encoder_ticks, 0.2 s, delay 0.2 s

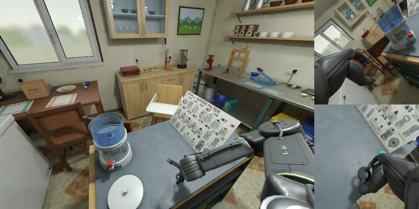R joints 77 71 -117 138 36 -78 147, 338 -261 73, 1 34 -94, 45 -84 -30, 22, tips 14 16 91, 14 62 92, 5 38 53, -9 36 47, -19 35 43. L joints 104 98 -109 123 83 -32 2, 460 348 261, 28 -12 -95, -87 39 -31, 40, tips 12 -13 104, 20 -66 105, 5 -65 105, -9 -33 56, -18 -32 50. Torso joints 792. Base. Head -26 32. Camera 132 -39 664, 76 -37 -53, -44 -90 0
2919,2861,715,3617,2453,1161,3719,22,14,16,91,14,62,92,5,38,53,-9,36,47,-19,35,43,3233,3167,804,3451,2996,1687,2071,40,12,-13,104,20,-66,105,5,-65,105,-9,-33,56,-18,-32,50,792,0,0,2048,1753,2413

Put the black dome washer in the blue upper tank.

3225,2604,620,3540,2701,1137,3724,7,14,23,89,15,54,89,5,38,53,-9,36,47,-18,35,43,3241,3170,793,3452,2994,1690,2070,40,13,-13,104,20,-66,105,5,-66,105,-9,-33,55,-18,-32,50,795,0,0,2048,1754,2413
